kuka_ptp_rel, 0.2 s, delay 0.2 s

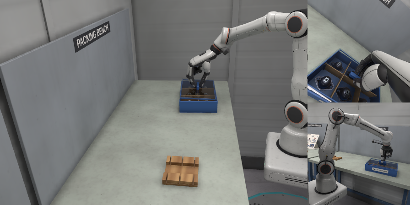R joints 38 5 106 26 61 -91, 565 -216 102, 5 4 -100, 96 27 6, 8, tips 22 52 177, 33 81 178, 8 80 178, -14 60 79, -31 59 72. Torso joints 375. Base. Camera 218 1177 655, 37 -83 -42, -92 -38 -6

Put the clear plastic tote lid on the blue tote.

PTP_REL {A1 -0.94, A2 0.71, A3 -0.96, A4 -2.98, A5 0.12, A6 2.53}
GRIP(0.0)
